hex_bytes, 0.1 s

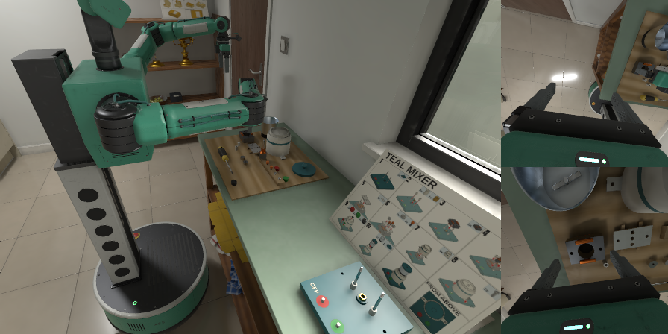R -9 560 1182, -1 100 0, 36 0 -93, 98. L -138 334 1443, 0 100 0, 35 0 -94, 110. Base. Camera 647, 1 57 82, 100 -3 0

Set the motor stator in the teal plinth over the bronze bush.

8008008008008008001C1800800800800800800000800800800
